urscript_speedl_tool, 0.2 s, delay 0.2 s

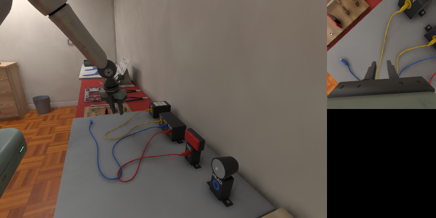R -212 330 762, 7 96 27, 97 0 -24, 30. Base. Camera 424, 2 37 93, 100 -4 0

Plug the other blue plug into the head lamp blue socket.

speedl(in_tool([0.043, -0.217, 0.038, 0.30, -0.02, -0.99]), a=5)
rq_move(185)
set_base([0.000, 0.000, 0.00])
